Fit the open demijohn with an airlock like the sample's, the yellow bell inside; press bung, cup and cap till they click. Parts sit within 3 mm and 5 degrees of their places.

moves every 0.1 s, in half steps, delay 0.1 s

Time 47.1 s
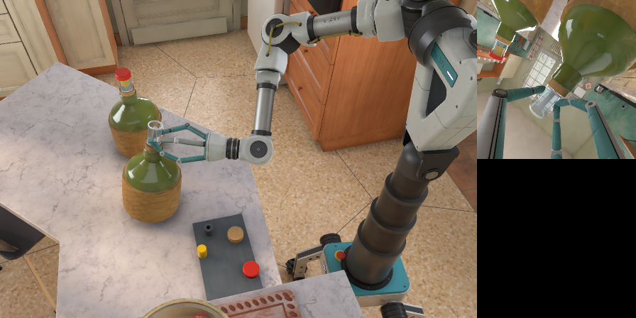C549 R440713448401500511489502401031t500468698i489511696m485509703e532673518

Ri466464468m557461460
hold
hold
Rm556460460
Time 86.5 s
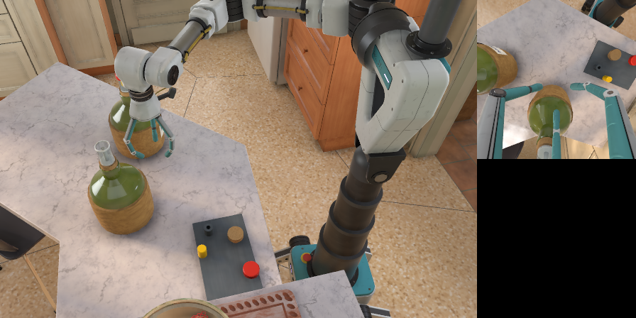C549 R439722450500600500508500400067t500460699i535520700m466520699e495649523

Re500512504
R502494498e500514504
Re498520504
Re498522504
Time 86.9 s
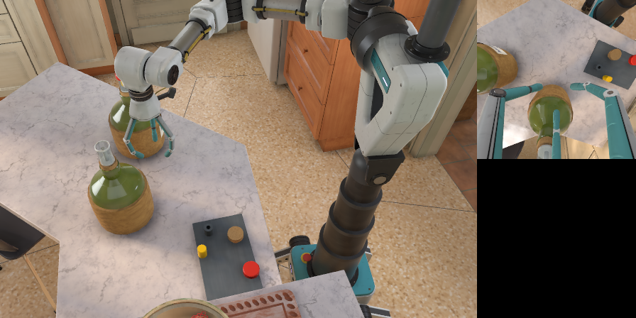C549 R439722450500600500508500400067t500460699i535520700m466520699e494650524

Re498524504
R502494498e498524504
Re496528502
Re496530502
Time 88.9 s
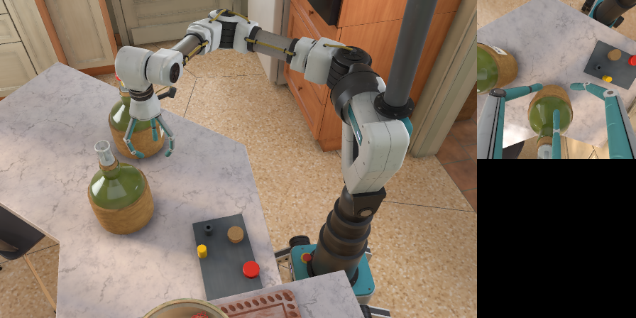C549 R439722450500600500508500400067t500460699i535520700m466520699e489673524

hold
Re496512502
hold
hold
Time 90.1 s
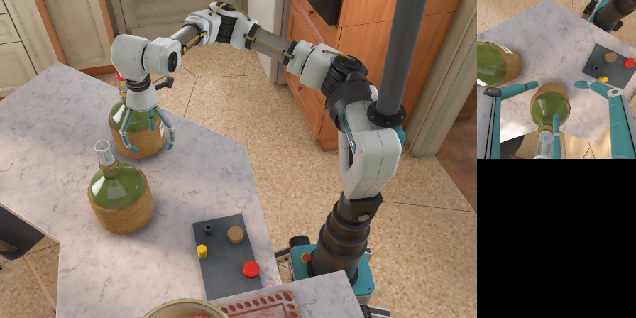C549 R438710450499600501513501401094t500446700i546527700m454526699e488663522

R474352458512476504500t500483500i515509500m485509500e538324404
R464364440514474504500t500484500i515508500m485509500e534354372
R442400418516472504500t500484500i515508500m485509500e510408340
R426442398516470502500t500484500i515508500m485508500e490466320
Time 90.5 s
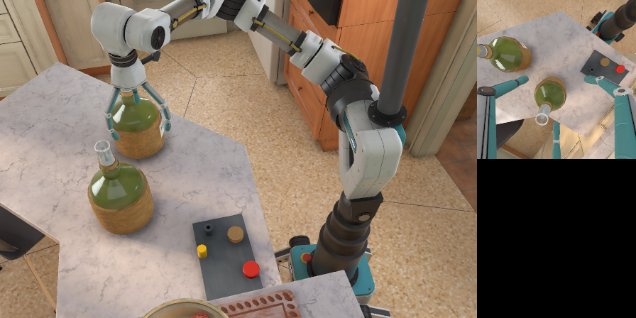C549 R434686444498600508526508404139t500424700i566538700m435538700e493636506

R422502390516468502500t500486500i512507499m488507500e472518322
R422552392516468502500t500492500e468550332
R432592406516468502500e468570358
R442614418516470502500e474580380
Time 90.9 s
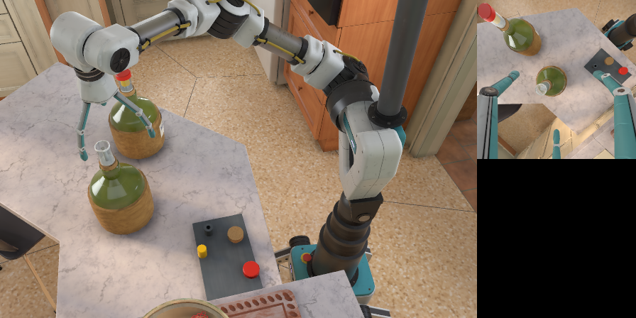C549 R421683427496599516543516411175t500405700i582547700m418548700e490633476

R454628432516470500500e476590398
R462638442516470500500e480590408
R468644450516470498500e484594420
R474648458516472498500e490598426
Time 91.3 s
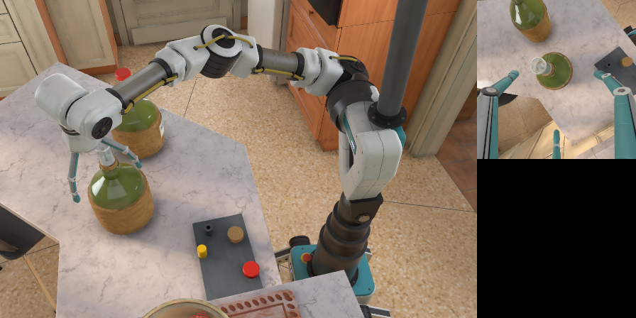C549 R411704415493597525558524422175t500404700i582547699m417548700e486647457

R480648466516474498500e494600438
R488652472514474498500e492604446
R490648480512478498500e496600458
R496634486510482498500e500590460
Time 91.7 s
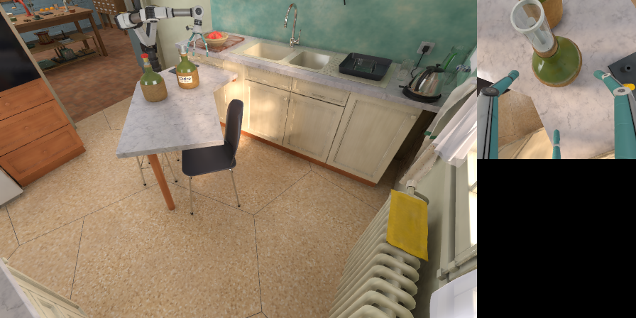C544 R412667728482594472501529596175t500404700i582547699m417548700e333601761

R505608507496486507500
R503580505496490504500
R500546503
hold
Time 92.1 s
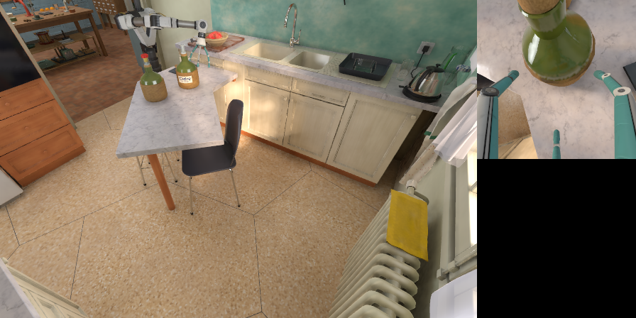C544 R414687728480593468491531595175t500404700i582547699m417548700e336613764

hold
hold
hold
hold
R496498504
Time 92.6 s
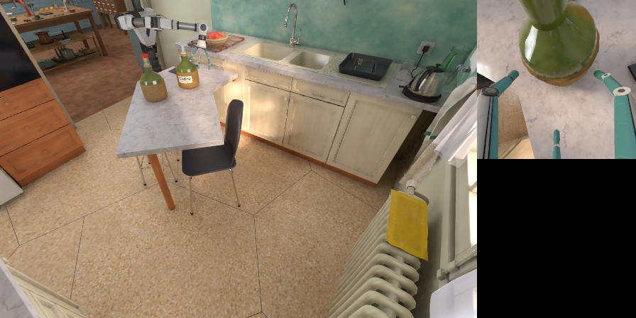C544 R414689728481592467490531594175t500404700i582547699m417548700e337615764

hold
hold
R497498503
hold
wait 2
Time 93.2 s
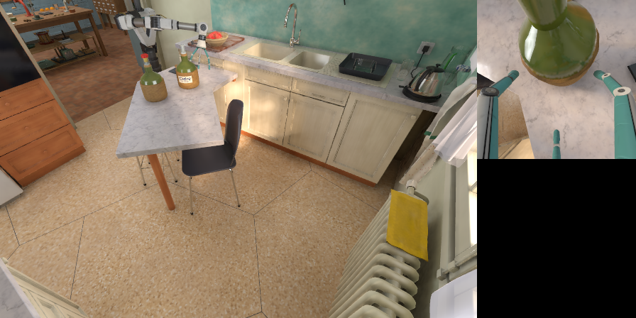C544 R414690728481592467490531594175t500404700i582547699m417548700e337615764

R495510503500498500500
R493524505
R492538503
R492544503
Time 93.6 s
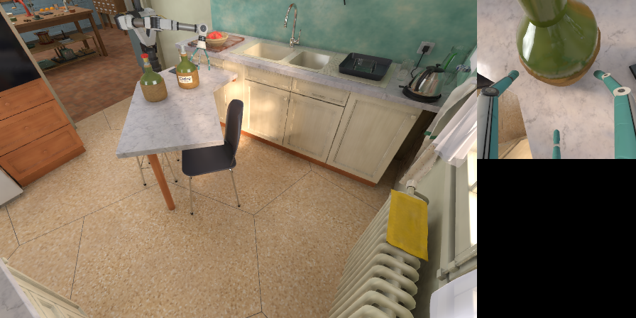C544 R414692728481592467489531594175t500404700i582547699m417548700e336616763

R493546502
R492544503499500501500
R489534506
R485518508
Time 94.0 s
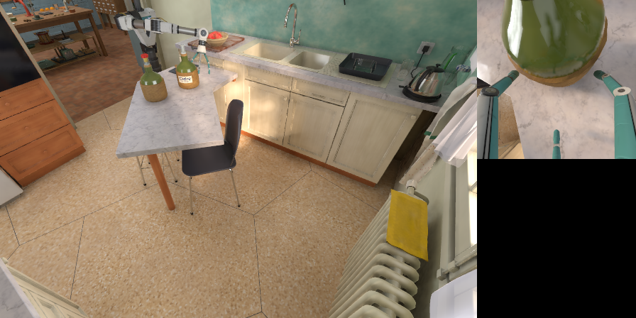C544 R413700728480592467489532594175t500404700i582547699m417548700e336620762

R481506507e486488477
R476500506e486486471
R476496506500502500500e486486474
R476496506
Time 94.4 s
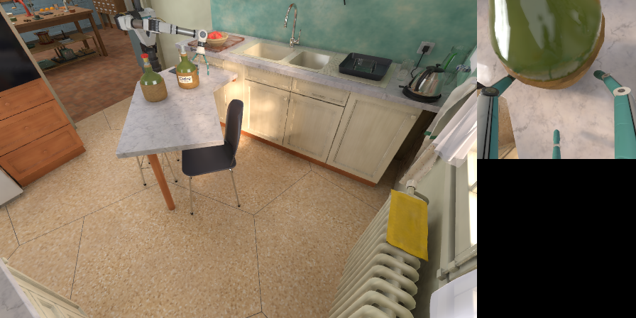C544 R410702729480592466489532594175t500404700i582547699m417548700e334619758

R476498506
R473496506500504500500
R469496505t500504501
R468496503500510497500t500506502
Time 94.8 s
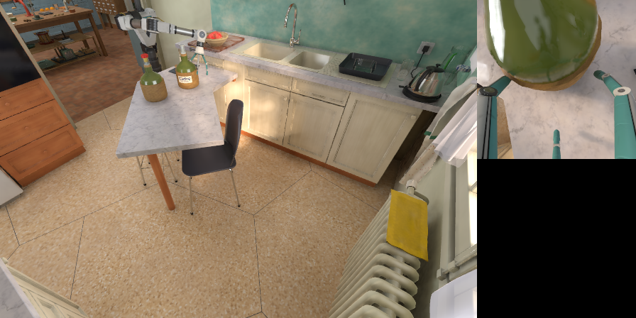C544 R408702730480592467487531594175t500400698i582547699m417548700e331616754

R468496503t500506502
R470496503t500506502
R472498504500510500500
R472498504
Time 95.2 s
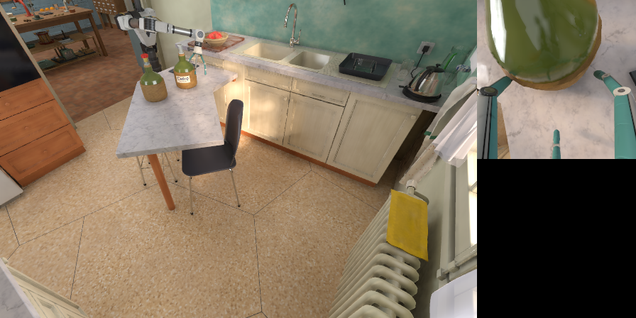C544 R404702730480592467488531594175t500403699i582547699m417548700e328614749

Rt500505502
Rt500506502
R489498501
hold
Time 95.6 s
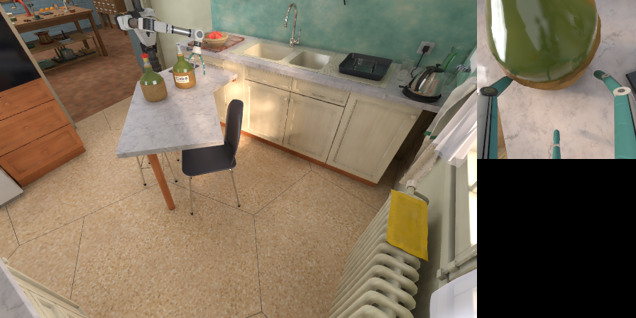C544 R402702730479592467489531594175t500403699i582547699m417548700e326614747

Rt500506502
Rt500506502
hold
R492498500t500507502
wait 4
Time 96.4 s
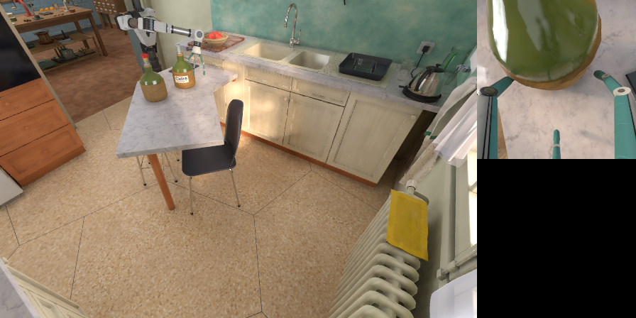C544 R402702730479592467490531594175t500405700i582547699m417548700e326614747

Rt500505502
hold
hold
Rt500504502
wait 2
Rt500504501
Rt500503500
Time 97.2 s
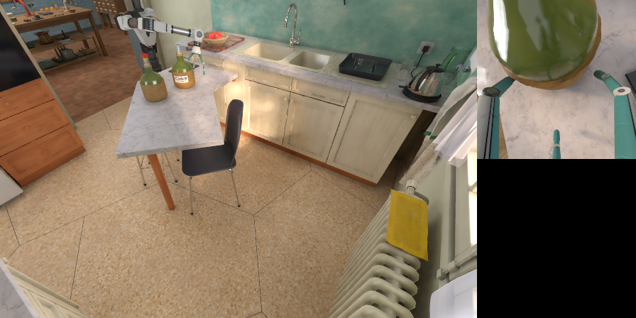C544 R401702730479592467491532594175t500406700i582547699m417548700e326614747

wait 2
R485498502501506499500t500502501
R473498503500508500500
R458498502500510500500t500502501
R446498503500514500500
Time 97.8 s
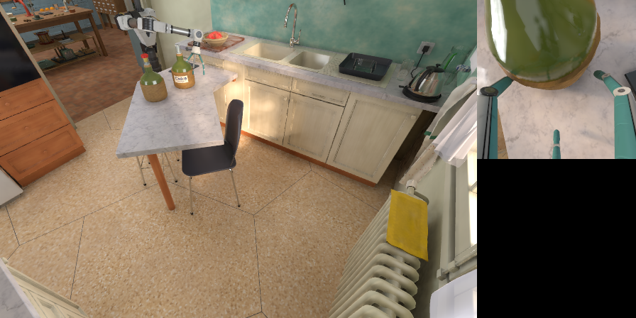C544 R401702730479592468491531595175t500404699i582547699m417548700e325613746

R436498502499518499500t500505502e465484464
R432496501499522499500t500507502
R431496503499522499500
R434496502499524499500t500508503
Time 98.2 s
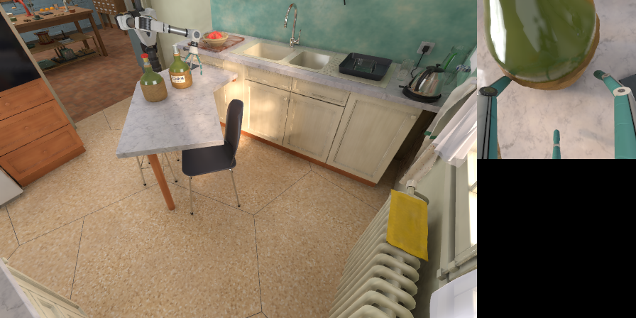C544 R394702731478592468492531595175t500401698i582547699m417548700e320610740

R435498504497524497500t500508503
R437498505497524497500
R441498506497522497500t500509503
R447498506499520499500
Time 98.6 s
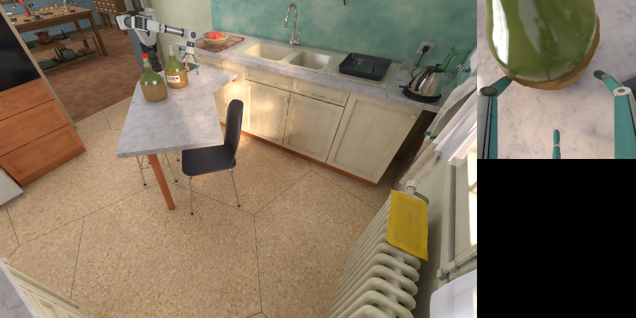C544 R385702731476592469498531595175t500403699i582547699m417548700e315608735

R461498505499518499500
hold
Rt500509503
hold
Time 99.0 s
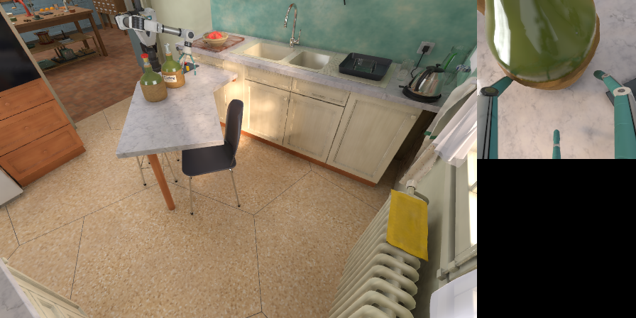C544 R380702732475592470501531595175t500404700i582547699m417548700e311607732

R492500500
Rt500505501
hold
Rt500504501
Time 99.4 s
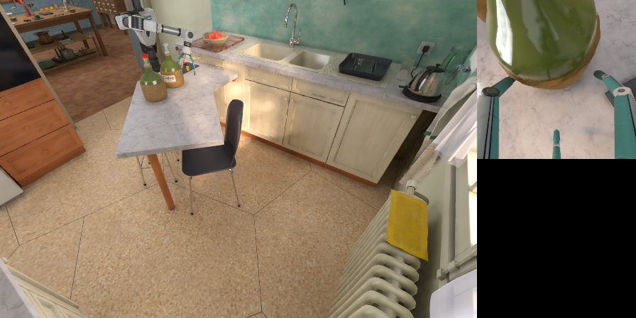C544 R379701732475592470504532595175t500407700i582547699m417548700e311607732

Rt500503501
hold
Rt500502501
hold
Rt500501501
hold
Rt500501500
hold
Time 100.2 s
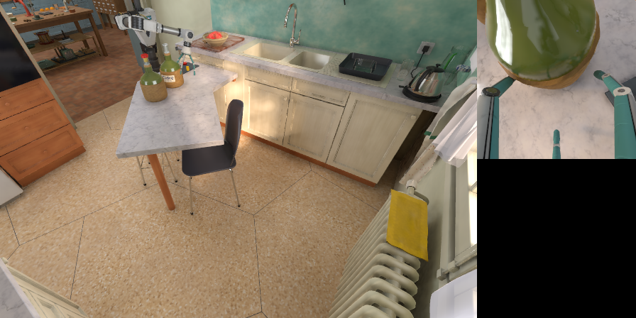C544 R379701732474592470505532595175t500406700i582547699m417548700e311607732

Rt500501500
hold
R488498505501506499500
R475498507t500501500
R462498509500508500500t500501500e481490486
R451498510500510500500
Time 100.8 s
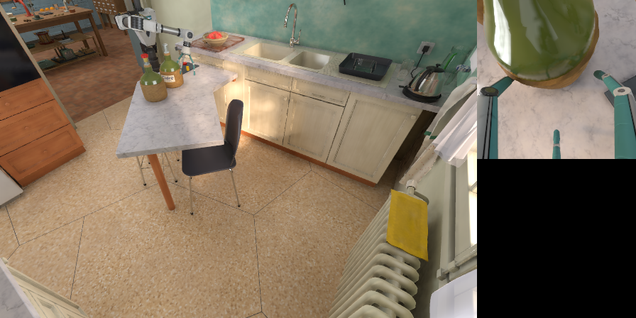C544 R378702732475592471506531595175t500404699i582547699m417548700e310607731

R441498512499514501500
R436496512499518499500t500505502
R437496513497520500500
R439496515497520497500t500507503
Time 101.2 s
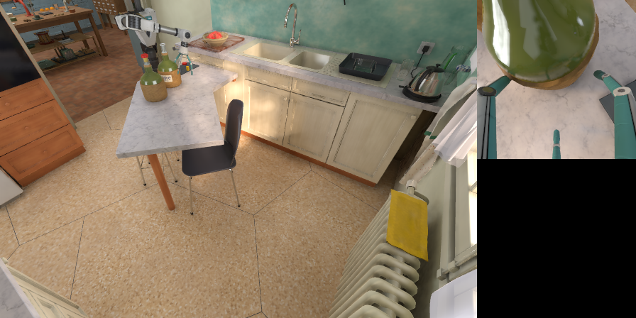C544 R372702734474592472505530595175t500401698i582547699m417548700e306605728

R440498516496520499500t500508503
R440498516496520499500
R440498516497520500500t500509503
R440498516499520499500
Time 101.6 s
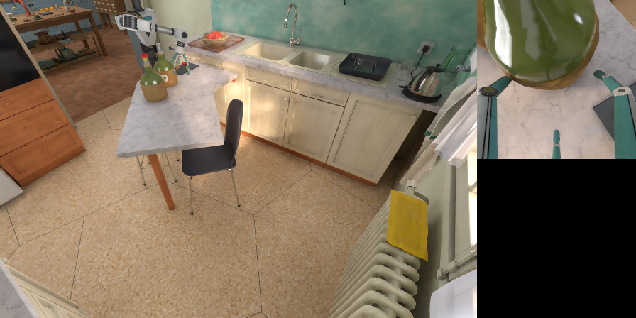C544 R364702735473592473509531595175t500402699i582547699m417548700e301604725

R444498517t500509503e477494487
R451498516497518497500
R462498512t500509503
Rt500509503
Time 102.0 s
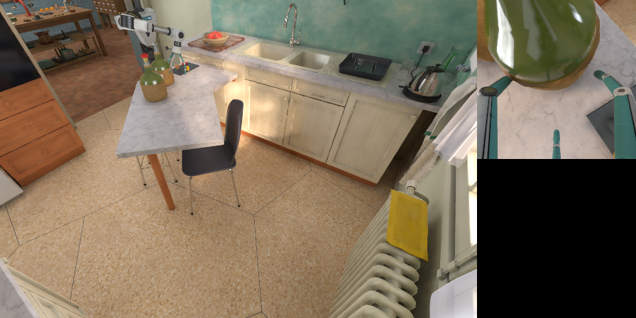C544 R357701737473593474512530595175t500403699i582547699m417548700e296602722

R482500508497514500500t500509503
R486500506497514500500
hold
Rt500507502
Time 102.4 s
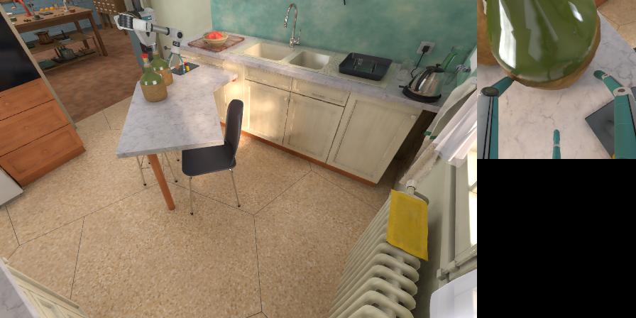C544 R354701737472592474514531594175t500406700i582547699m417548700e295602722

hold
Rt500506502
Rt500505501
Rt500504501
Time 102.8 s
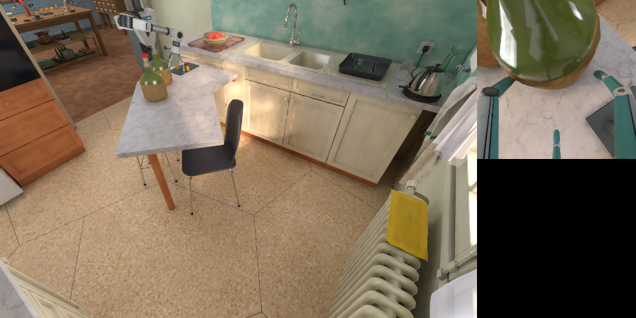C544 R354701737471592474516532594175t500407700i582547699m417548700e295602722

R495500506
Rt500503501
R505498510t500506500i495497500m504497500
R518496516t500511500i490494500m509495500
R530484521t500512500i489494500m509494500
R534470522t500513501i490494500m509495500
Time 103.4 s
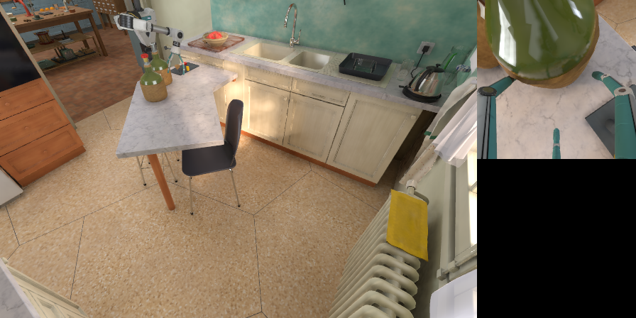C544 R355701738471592474517531593166t500409699i577544700m422545700e296602722

R531452519t500513500i490494500m509495499
R521440513t500512500i490494500m509495499
R513432509t500511500i490494500m509495500e502468510
R510428506t500512500i490494500m511494500e498464509
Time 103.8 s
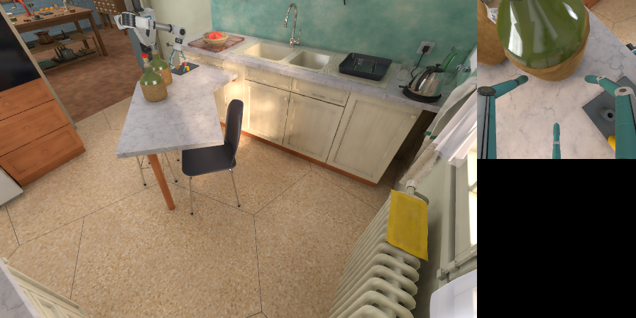C544 R359695741471592474518532593134t500427700i563536700m435538699e300600725

R507418504501502499500t500512500i489494500m511494500e489456506
R503404503505504494500t500511500i489494500m510494500
R494384500506506490500t500512500i489494500m510494500
R486370495508506485500t500512500i489494500m511494500
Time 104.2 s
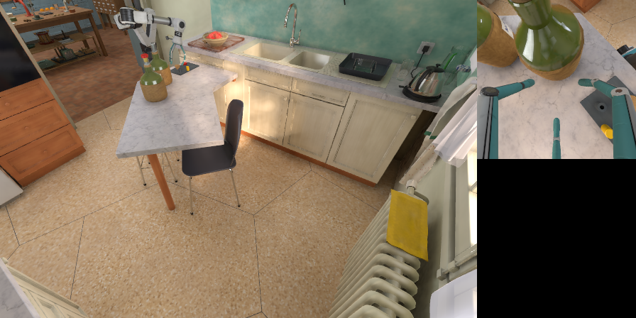C544 R361682741472593476520530593104t500442700i550528699m448530699e298593726

R474360487510508482500t500512500i490494500m510494500e420442482
R465356482514510481500t500512500i490494500m510494500e405444480
R450360474514512481500t500511500i490495500m510494500e395452479
R439368469516512479500t500505500i496498500m510494500e384464477
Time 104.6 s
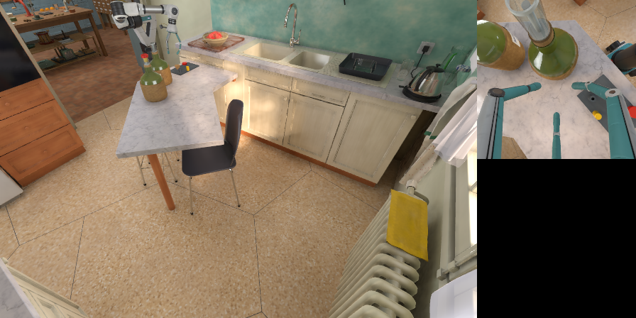C544 R358660740480596482527523594074t500458700i537521700m461523699e285583724

R426380460514510481500t500504500i496498500m504498500
R411390453516510482500
R399416448515510484500t500509498i489493498m509495498
R396446445513510485500t500500499i499499500m502499500e366520479
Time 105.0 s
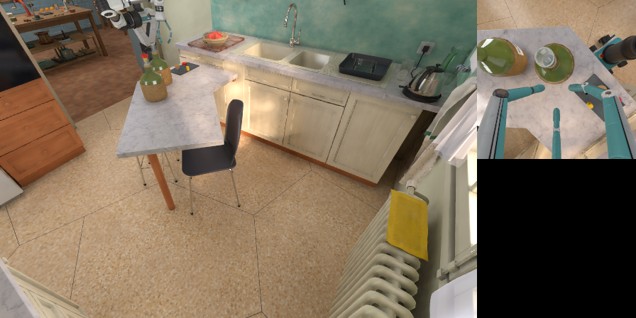C544 R347639734492599492535510593058t500465700i530518700m468518699e264578720

R410482454509508490500t500498500i502501500
R437512471507504493500
R467522486
R488518495
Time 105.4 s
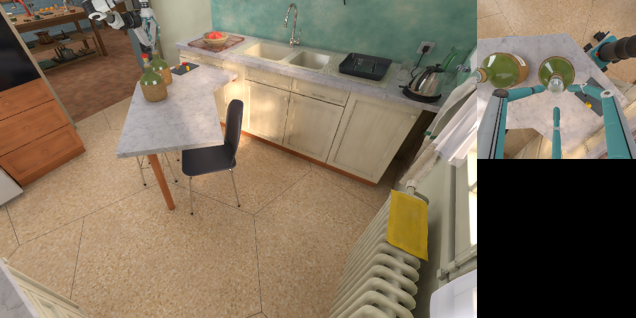C544 R332634726500600499539501592055t500466699i529517699m471517699e244582716

R497506503
hold
hold
hold
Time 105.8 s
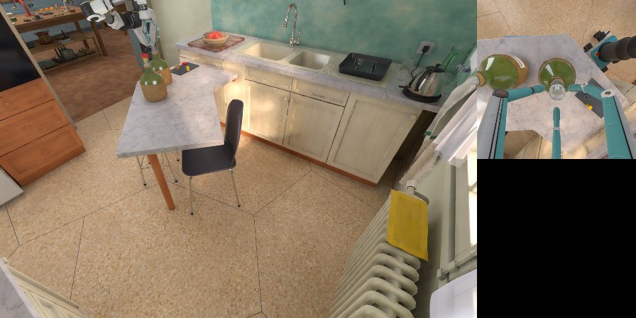C544 R330636725500600500539500592056t500466699i530517699m471517699e242583716

R500498503
hold
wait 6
R497512506
R495524506
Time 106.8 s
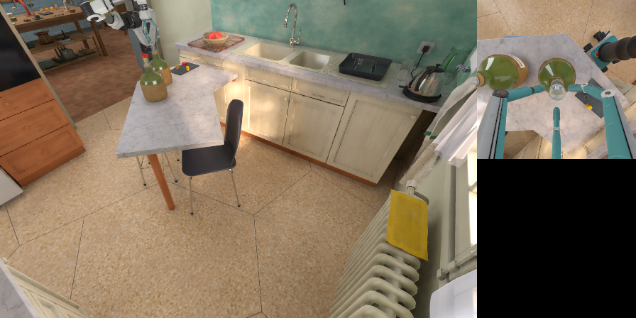C544 R330636725500600500539500592056t500466699i530517699m471517699e242583716

R495536506
R496534504500502500500
R499524504
hold
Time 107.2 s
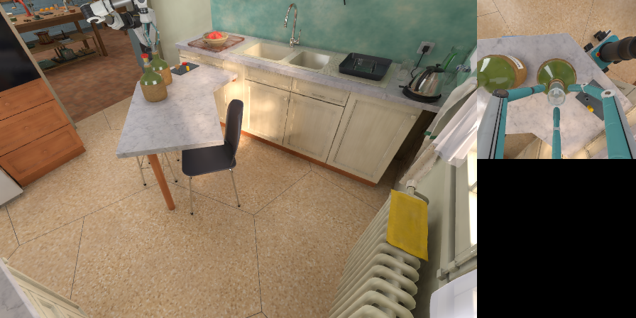C544 R329642725500600500540500592056t500466699i530517699m471517699e241586715

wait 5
R502496504
hold
hold
Rt500505500i496498500m505497500
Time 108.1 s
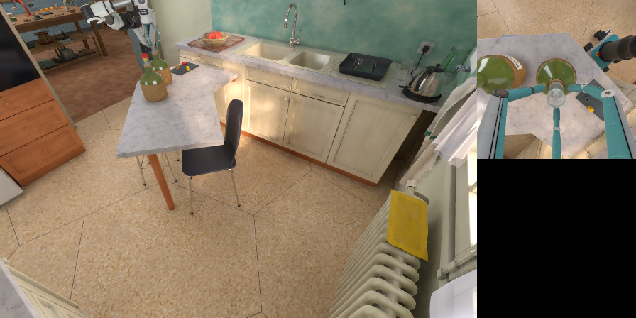C544 R330643726500600500540500592056t500466699i530517699m471517699e241587715

R500498503t500511500i491495500m509494500
Rt500511500i490494500m510494500
Rt500505500i495497500m501500500
Rt500510497i488493496m514492495
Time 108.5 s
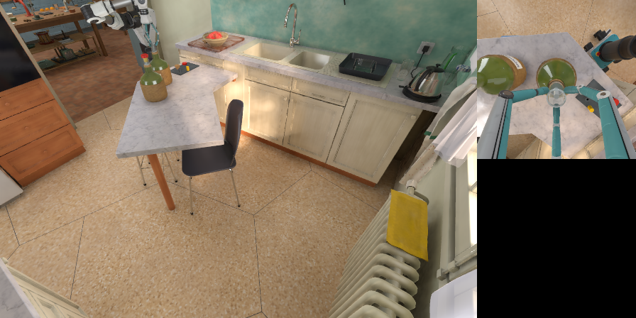C544 R330643726500600500540500592037t500475699i521512699m478513700e241587715

Rt500522492i473484489m529482488
Rt500529489i464479483m538477482
hold
hold
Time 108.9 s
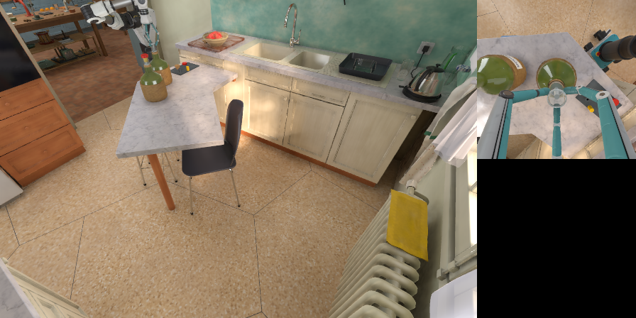C544 R330643726500600500540500592032t500478698i520512698m481512699e241587715

Rm536477483
Rt500526491
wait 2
R500506503
R500516503
R500524503
R499530504t500531488i460478480m540474479
R500532503t500535485i456475477m545473476
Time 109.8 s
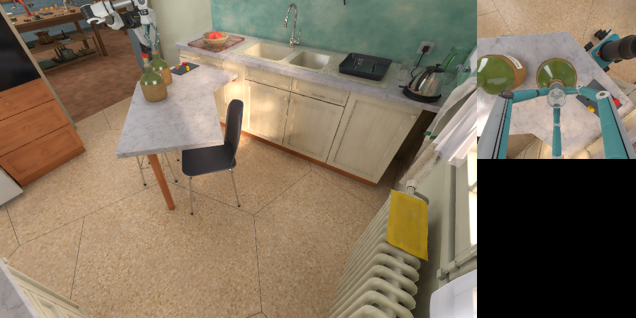C544 R330644726500600499540500592032t500478698i520511698m481512698e240587714

Rt500539483i452472473m550471472
Ri452473474
Rm549472473
R502526504503498503500
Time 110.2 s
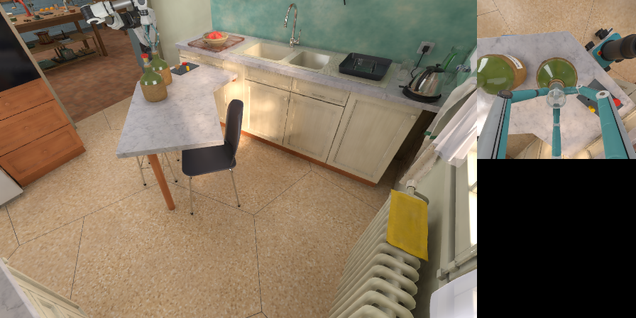C544 R330644725501600499540501591031t500477697i519510697m481511697e240588714

hold
hold
hold
hold
